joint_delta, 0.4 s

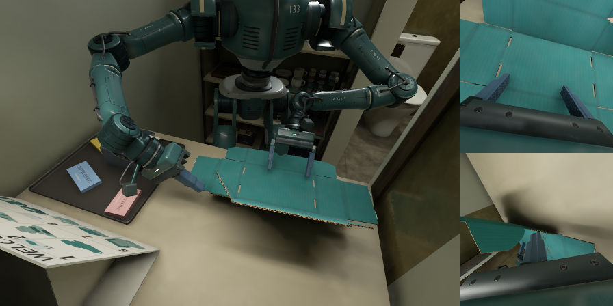R joints 76 53 -87 73 130 -62 24, 549 -229 95, 10 72 -69, -29 -64 -71, 0. L joints 61 32 -96 121 15 -76 82, 429 39 18, 65 -20 -73, -29 -96 0, 105. Torso joints 386. Base. Camera 913 -196 529, -74 8 -67, 7 100 4

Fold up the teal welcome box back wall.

R419311543202617375459500 L495498494482510518493501 T499 B500500500
